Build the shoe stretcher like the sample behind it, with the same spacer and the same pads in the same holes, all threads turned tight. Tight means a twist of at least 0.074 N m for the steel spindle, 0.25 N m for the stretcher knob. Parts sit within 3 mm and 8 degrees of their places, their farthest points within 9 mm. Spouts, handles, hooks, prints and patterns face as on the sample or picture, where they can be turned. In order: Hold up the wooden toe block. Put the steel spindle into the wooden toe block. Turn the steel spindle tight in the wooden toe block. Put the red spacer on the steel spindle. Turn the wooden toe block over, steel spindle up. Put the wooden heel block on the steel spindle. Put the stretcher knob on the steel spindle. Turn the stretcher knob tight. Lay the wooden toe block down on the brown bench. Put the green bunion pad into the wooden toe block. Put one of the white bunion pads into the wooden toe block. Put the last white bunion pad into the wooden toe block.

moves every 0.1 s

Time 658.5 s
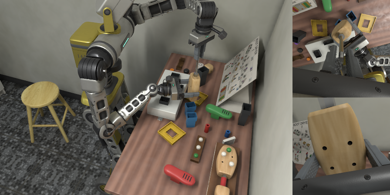C545 R562708480600500508508500400083e452727433 L557663479500600500429500430020e546627548

L500499500500451500500
L499500500500450500500
L500500500500450500500e497492502
L500500500500450500500
L499500500500450500500
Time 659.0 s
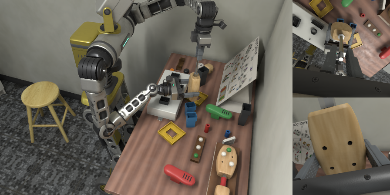C545 R562708480600500508508500400083e452727433 L557663479500600500515500401020e545623548

L500500501500462500500e496492501
L500499501500482500500
L500499500
hold
hold
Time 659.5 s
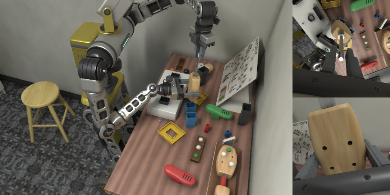C545 R562708480600500508508500400083e452727433 L557663479500600500548500412020e544621549

L499500500500500500480
hold
hold
L500500500
L500500500500509500500
L500500500500524500500
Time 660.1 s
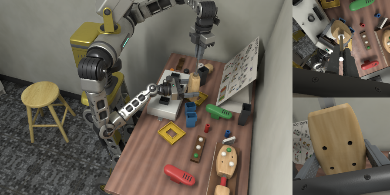C545 R562708480600500508508500400083e452727433 L557663479500600500543500410009e544621549

L500500500500535500500
L500500500500538500500
L500500500500538500500e502504500
L500500500500538500500
L499500500500530500500
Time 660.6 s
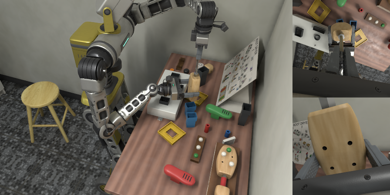C545 R562708480600500508508500400083e452727433 L557663479500600500475500403009e545624548

L500500500500514500500
hold
L500500500500500500500
hold
L499500500500509500500
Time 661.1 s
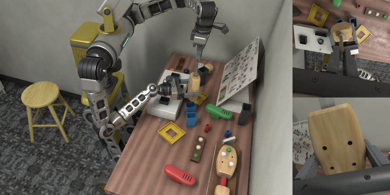C545 R562708480600500508508500400083e452727433 L557663479500600500462500408009e546625548

L499500500500524500500
L500500500500534500500e501503500
L500500500500538500500
L500500500500538500500
L500500500500538500500
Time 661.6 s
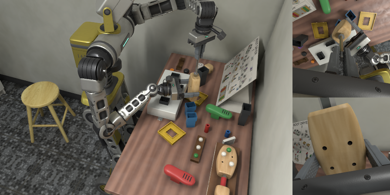C545 R562708480600500508508500400083e452727433 L557663479500600500413500450009e547628548

L500500500500530500500e501503499
L499500500500514500500
hold
hold
hold
L500500500500500500511
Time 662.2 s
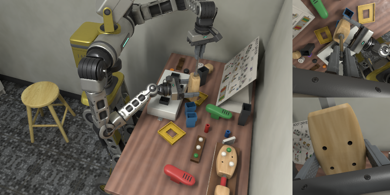C545 R562708480600500508508500400083e452727433 L557663479500600500405500468009e547629547

hold
hold
hold
L500500500500487501500
L500500500500464500500e498495502
L500499500500449500500
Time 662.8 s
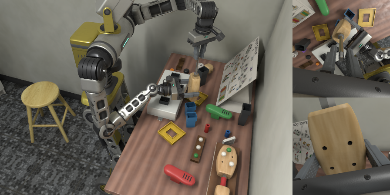C545 R562708480600500508508500400083e452727433 L557663479500600500416500446020e547628548

L499499500500444500500e496491504
L500500501500442500500
L500500500500442500500
L500500500500443500500e496491502
L500500500500443500500
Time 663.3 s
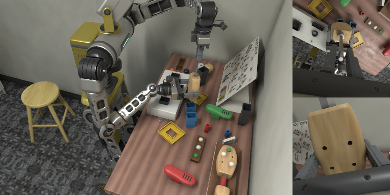C545 R562708480600500508508500400083e452727433 L557663479500600500508500400020e545623548

L500499500500456500500
L500500500500479500500
L499500500
hold
L500499500500500500500
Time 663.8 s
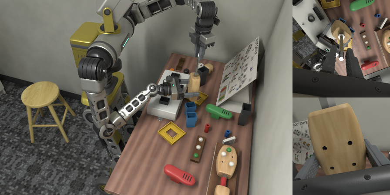C545 R562708480600500508508500400083e452727433 L557663479500600500547500411020e544622549

L500500500
hold
L500500500500500500480
hold
hold
hold
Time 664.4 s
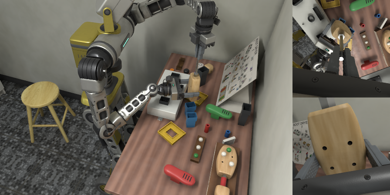C545 R562708480600500508508500400083e452727433 L557663479500600500547500412009e544622549

L499500500500509500500e499498501
L499500500500524500500
L500500500500535500500
L500500500500538500500
L500500500500538500500e502504500
